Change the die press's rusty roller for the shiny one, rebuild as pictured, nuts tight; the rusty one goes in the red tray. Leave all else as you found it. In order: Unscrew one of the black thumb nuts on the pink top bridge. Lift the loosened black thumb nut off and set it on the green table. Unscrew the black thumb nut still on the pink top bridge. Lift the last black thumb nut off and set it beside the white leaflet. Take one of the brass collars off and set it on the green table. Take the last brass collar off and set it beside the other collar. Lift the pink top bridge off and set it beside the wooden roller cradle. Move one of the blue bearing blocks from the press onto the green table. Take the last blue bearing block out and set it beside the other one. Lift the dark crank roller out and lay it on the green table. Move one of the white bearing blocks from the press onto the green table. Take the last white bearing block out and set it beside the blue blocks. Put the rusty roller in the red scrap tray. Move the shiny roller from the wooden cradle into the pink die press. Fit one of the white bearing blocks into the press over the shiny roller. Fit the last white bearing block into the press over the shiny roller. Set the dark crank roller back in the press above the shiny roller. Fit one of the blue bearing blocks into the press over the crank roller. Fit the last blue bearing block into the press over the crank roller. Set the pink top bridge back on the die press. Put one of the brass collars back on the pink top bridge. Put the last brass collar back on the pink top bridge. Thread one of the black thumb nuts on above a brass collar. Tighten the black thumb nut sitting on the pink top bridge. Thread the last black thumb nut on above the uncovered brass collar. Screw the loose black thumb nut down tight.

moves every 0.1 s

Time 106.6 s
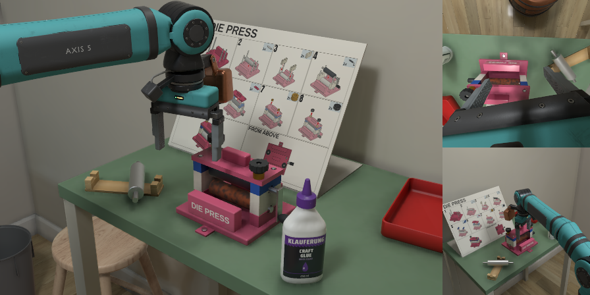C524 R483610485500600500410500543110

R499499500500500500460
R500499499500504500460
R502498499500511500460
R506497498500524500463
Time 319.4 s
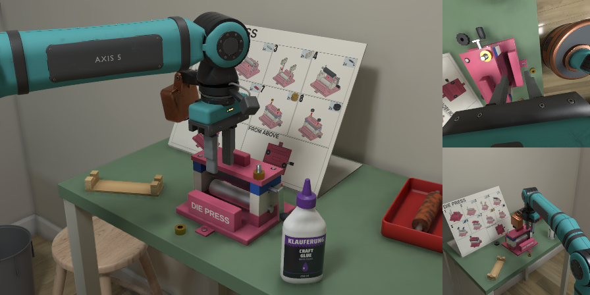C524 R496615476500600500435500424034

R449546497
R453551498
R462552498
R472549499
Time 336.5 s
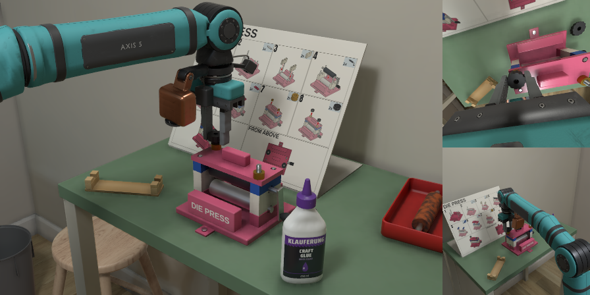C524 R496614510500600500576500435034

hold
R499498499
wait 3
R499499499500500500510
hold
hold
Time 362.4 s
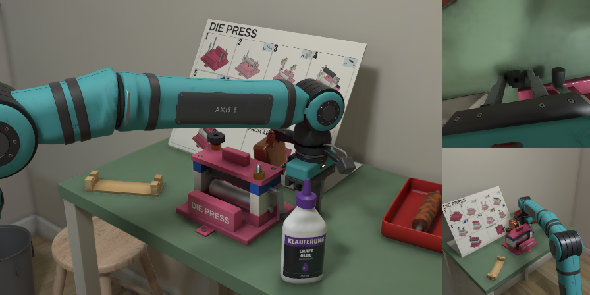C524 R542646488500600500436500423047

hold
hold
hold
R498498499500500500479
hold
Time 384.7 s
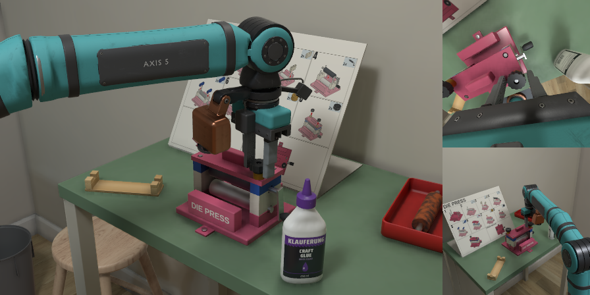C524 R516615477499600500559500419044

R498498499
R498498499500488500500
R498498499500468500500
R498498499500449500500
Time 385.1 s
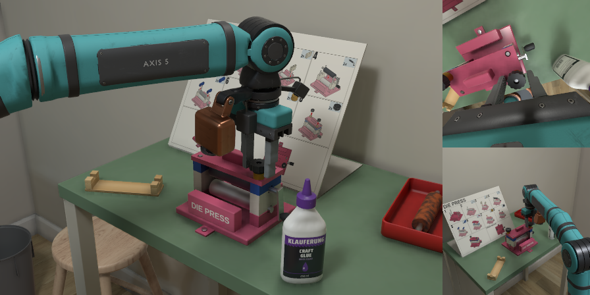C524 R516615477499600500572500431044

R499498499501437500500
R499498499501432500500
R499499500500431500500
R499499500500431499500
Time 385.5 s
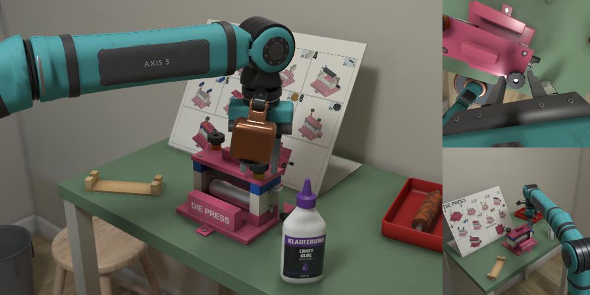C524 R516615477499600500600501497044

R498499500500431499500
R498498499500431499500
R498498499500431500500
R499498499500431500500
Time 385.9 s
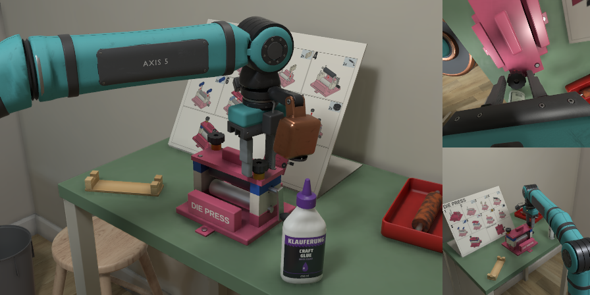C524 R516615477499600499575501567044

R499499500500431500500
R499499500500431500500
R498498500501430500500
R498498499501430500500
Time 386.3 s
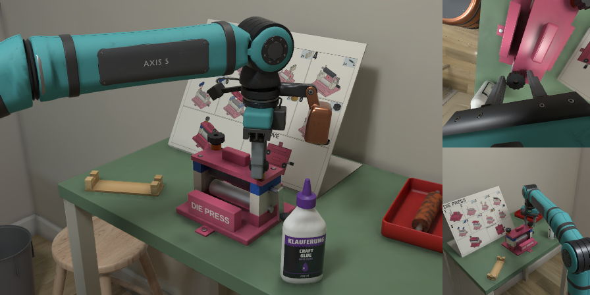C524 R516615477499600499508501600044

R499498499501431500500
R499499499500431499500
R499499499500431499500
R498499499500442500500
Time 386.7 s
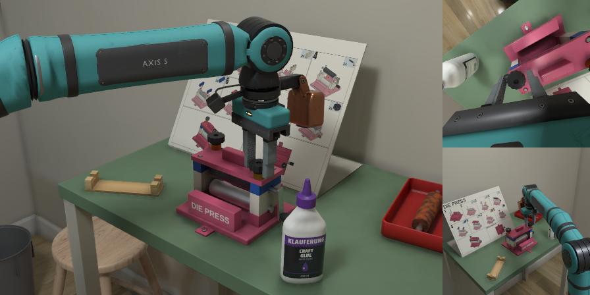C524 R516615477500600499437501577044

R498498499500462500500
hold
hold
R499498500500499500482
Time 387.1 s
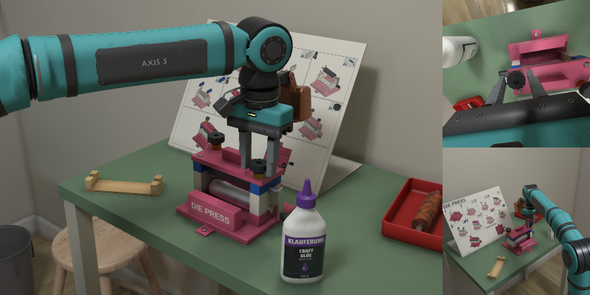C524 R516615477500600499420501560040

hold
hold
hold
R499499500500512500500
R499499500500532500490
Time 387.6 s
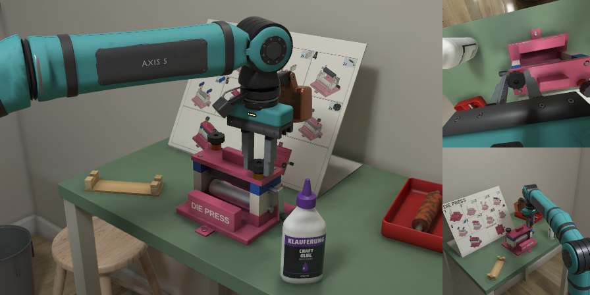C524 R516615477500600499423501564033

R499499500500552500500
R499499500500563500500
R499499500500568500500
R499499500500569500500
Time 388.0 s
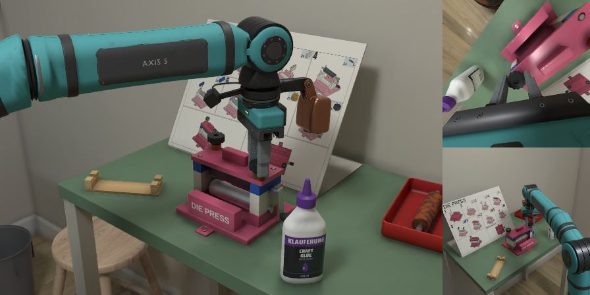C524 R516615477500600499479501598033

R499499500500570500500
R499499499500570500500
R499499499500570500500
R499499499500570500500
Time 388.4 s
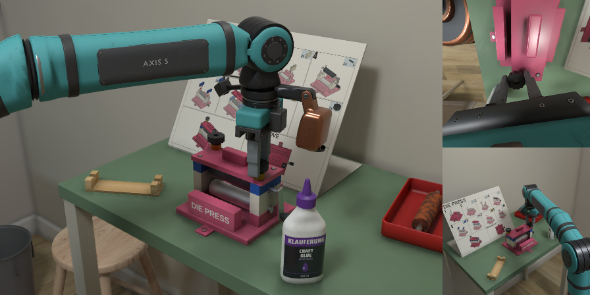C524 R516615477499600500552501585033

R499499499500570500500
R499499499500571500500
R499498499500496500500
hold
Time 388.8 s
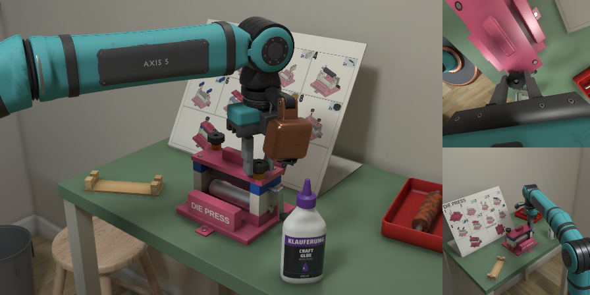C524 R516615477499600500589501545033

hold
hold
hold
R499498499500503500500
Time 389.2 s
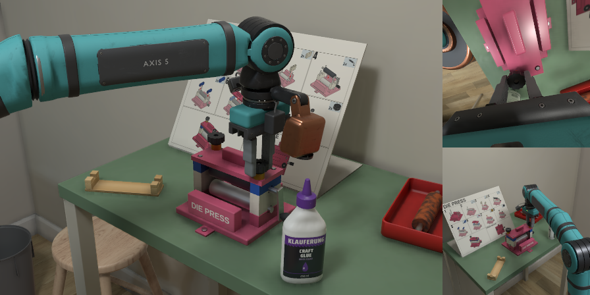C524 R516615477499600500573501569033

R499498499500512500500
R499498499500513500500
hold
hold
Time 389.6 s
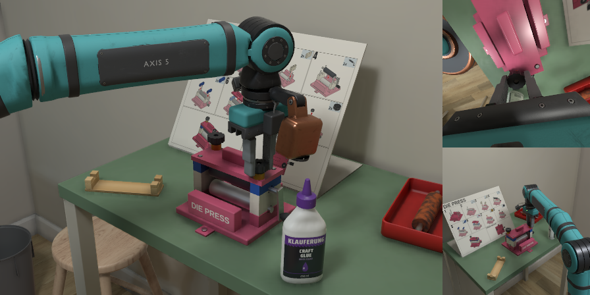C524 R516615477499600500579501562033

hold
hold
R499498500500500500500
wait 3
R499499499500500500514
hold
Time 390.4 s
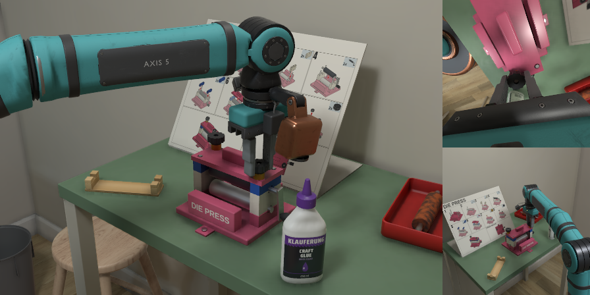C524 R516615477499600500579501561038

hold
R498498500
hold
R498494500
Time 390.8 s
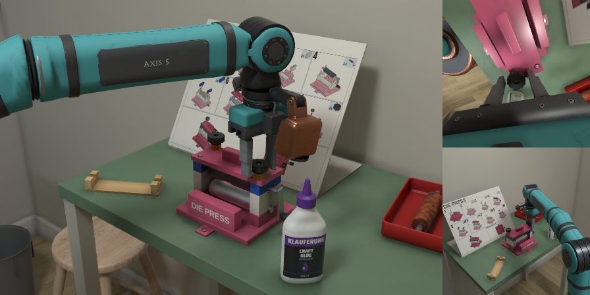C524 R516615477499600500579501561047

R498488499499502499500
R499475499
R499462499
R499452500
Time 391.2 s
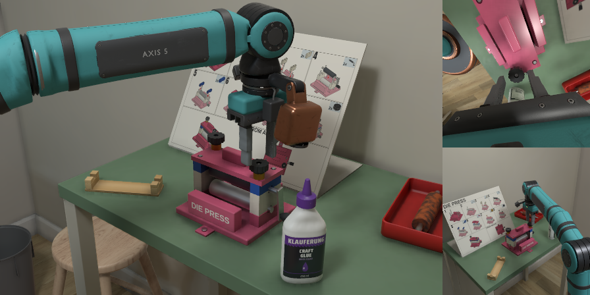C524 R516608477500600500580500560047

R499448500
R498455500
R498466499
R498479499
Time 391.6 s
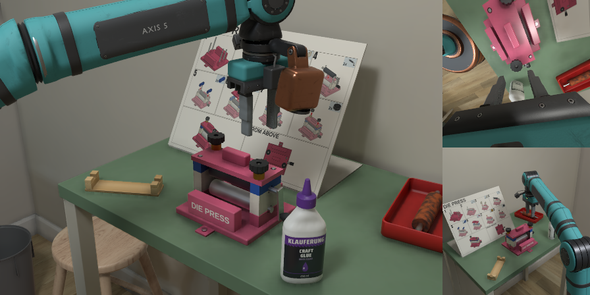C524 R516594477500600499580500560047

hold
hold
hold
hold
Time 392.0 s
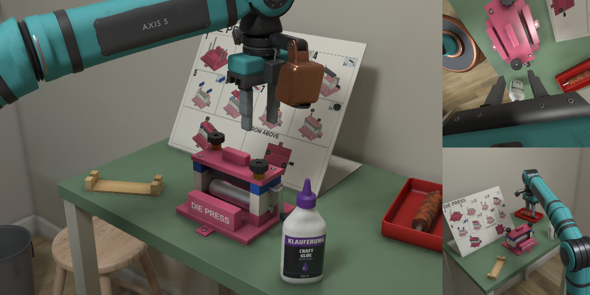C524 R516593477500600499580501560047

hold
hold
hold
hold
